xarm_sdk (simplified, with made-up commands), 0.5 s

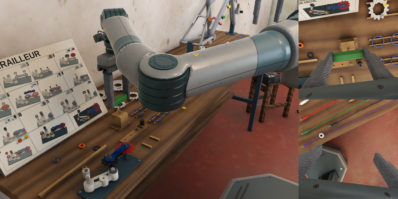R 326 -501 1009, 0 0 -100, -56 -83 0, 128. L 555 432 886, 0 0 -100, 0 -100 0, 71. Base. Camera 3 1075 1323, 49 -74 -46, -83 -56 0
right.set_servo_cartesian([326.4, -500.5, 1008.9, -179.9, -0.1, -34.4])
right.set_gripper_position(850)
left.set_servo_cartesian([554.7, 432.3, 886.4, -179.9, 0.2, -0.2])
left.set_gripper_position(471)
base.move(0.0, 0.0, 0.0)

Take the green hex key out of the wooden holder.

right.set_servo_cartesian([326.5, -500.4, 1008.9, -179.9, -0.1, -34.4])
left.set_servo_cartesian([553.7, 433.5, 965.2, -179.9, 0.0, 8.9])
left.set_gripper_position(404)
base.move(0.0, 0.1, 0.0)
